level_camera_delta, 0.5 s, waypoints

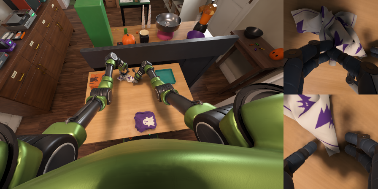R -61 833 571, -26 94 21, 65 1 76, 45, tips 0 -32 145, 12 31 146, -12 31 147. L -168 765 592, 0 100 0, 95 0 30, 0, tips 0 4 141, 12 -5 144, -12 -7 144. Base. Camera 862, 0 90 44, 100 0 0

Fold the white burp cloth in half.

R498510501500499500501t500500500i500500500m500500500 L500500500t500481489i500516492m500518492 B500500500
